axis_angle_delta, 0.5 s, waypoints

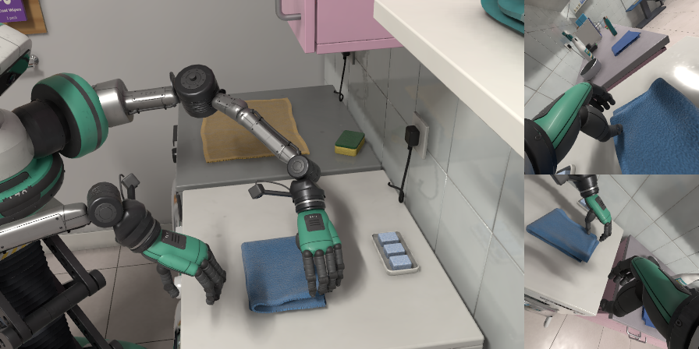R 605 37 146, 1 0 -100, 74 67 1, 44, tips 15 17 124, 21 76 125, 4 76 126, -13 77 122, -28 79 109. L 701 254 48, 17 -15 -97, -70 68 -23, 41, tips 15 -18 125, 21 -75 125, 3 -73 125, -13 -74 122, -28 -77 110. Camera 1142 -403 786, -55 65 -53, 78 62 -5

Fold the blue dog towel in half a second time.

right position: 0.0 0.0 0.0; gripper: 4.5; thumb: 0.0 -0.1 0.0; index: 0.1 0.0 0.0; little: 0.0 0.0 0.0
left position: -0.9 -2.9 1.6; rotation: 0.68 0.74 0.00 10.7; gripper: 4.5; thumb: 0.0 0.1 0.0; index: 0.0 -0.1 0.0; middle: 0.1 -0.4 -0.1; ring: 0.1 -0.3 -0.1; little: 0.0 -0.2 -0.1
